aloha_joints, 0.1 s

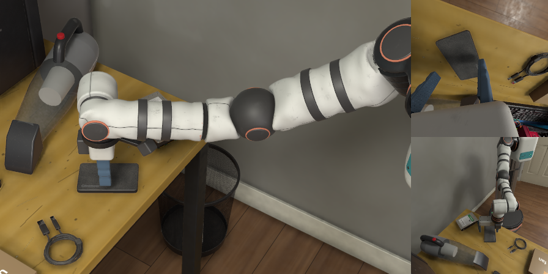R joints 47 23 45 15 -94 2, 502 -406 47, 0 0 -100, 32 95 0, 96. Torso joints 731. Camera 661 453 992, -28 -66 -69, -94 35 4
[0.827, 0.397, 0.777, 0.259, -1.640, 0.042, 1.00, 0.731]

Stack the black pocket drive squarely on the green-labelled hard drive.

[0.834, 0.393, 0.716, 0.258, -1.588, 0.030, 1.00, 0.731]
